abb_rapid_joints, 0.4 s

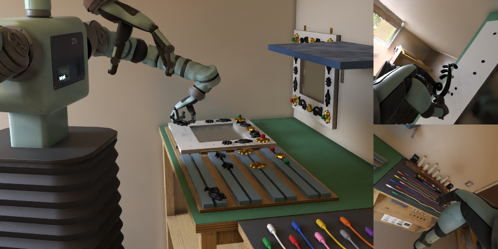R joints 30 122 -16 117 124 -64 46, 398 -394 394, 0 0 -100, 100 0 0, 81, tips 13 -10 103, 18 89 104, 3 90 105. L joints 14 79 -30 89 143 -132 -113, 265 501 66, 2 -6 -100, 98 20 1, 17, tips 14 -19 91, 14 -59 92, 5 -38 52. Torso joints 342. Base. Camera 638 -1148 495, -21 95 -24, 98 21 -3
T_ROB_R: MoveAbsJ [30.2,122.2,-16.0,116.8,124.1,-64.2,46.2], vmax, fine, tool0;
T_ROB_R: g_MoveTo 80.6;
T_ROB_R: Set_thumb [12.6,-10.3,103.3];
T_ROB_R: Set_index [17.8,89.0,104.3];
T_ROB_R: Set_middle [3.4,89.6,105.3];
T_ROB_L: MoveAbsJ [14.5,79.3,-30.5,88.7,143.4,-132.4,-113.1], vmax, fine, tool0;
T_ROB_L: g_MoveTo 16.8;
T_ROB_L: Set_thumb [13.9,-18.9,90.7];
T_ROB_L: Set_index [14.0,-58.9,91.8];
T_ROB_L: Set_middle [5.2,-37.7,52.4];
Set_torso [342.4];
Set_base [0.0,0.0,0.0];

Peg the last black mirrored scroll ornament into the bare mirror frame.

T_ROB_R: MoveAbsJ [29.9,122.0,-15.7,116.7,123.9,-64.3,46.3], vmax, fine, tool0;
T_ROB_L: MoveAbsJ [5.3,75.2,-20.9,86.3,126.3,-139.5,-136.5], vmax, fine, tool0;
T_ROB_L: g_MoveTo 1.9;
T_ROB_L: Set_thumb [14.6,-29.7,86.6];
T_ROB_L: Set_index [16.0,-47.5,87.4];
T_ROB_L: Set_middle [5.2,-37.8,52.3];
Set_base [0.0,-0.1,0.0];
